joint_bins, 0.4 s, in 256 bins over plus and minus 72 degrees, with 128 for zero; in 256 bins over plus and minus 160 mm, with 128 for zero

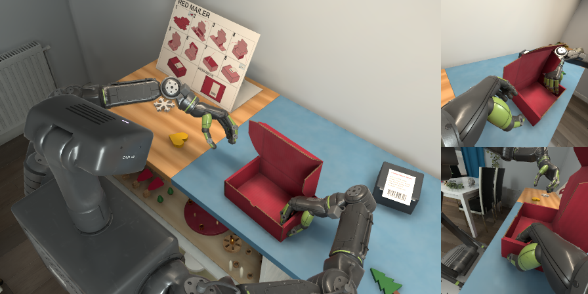R joints 60 29 -60 55 114 -95 -58, 464 -145 892, -52 14 -84, 5 99 13, 4, tips 15 34 124, 20 53 125, 4 53 124, -13 51 122, -28 51 109. L joints 71 55 -76 89 123 -46 5, 517 144 1002, -31 -66 -69, -90 43 -1, 45, tips 15 -17 124, 21 -77 126, 4 -77 125, -12 -77 122, -28 -80 109. Torso joints 438. Base. Camera -141 -454 1893, 51 47 -72, 68 -74 0

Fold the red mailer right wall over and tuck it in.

128 128 128 128 128 128 128 0 128 128 128 128 128 128 128 128 128 128 128 128 128 128 128 132 106 134 83 136 114 108 120 128 128 128 128 128 128 128 128 128 128 128 128 128 128 128 127 128 128 128
